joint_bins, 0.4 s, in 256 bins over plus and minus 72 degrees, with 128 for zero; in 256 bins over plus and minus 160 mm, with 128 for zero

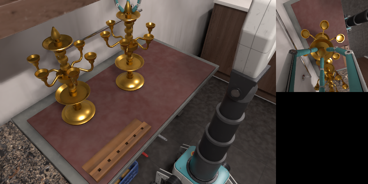R joints 109 8 -87 91 109 -95 -51, 521 115 429, 0 0 -100, -71 70 0, 38, tips 0 -26 199, 22 12 199, -22 13 200. Torso joints 533. Base. Camera -116 705 791, 50 -51 -70, -71 -70 1

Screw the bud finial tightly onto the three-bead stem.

128 128 128 128 128 128 128 20 128 133 128 122 125 128 135 124 127 128 128 128 128
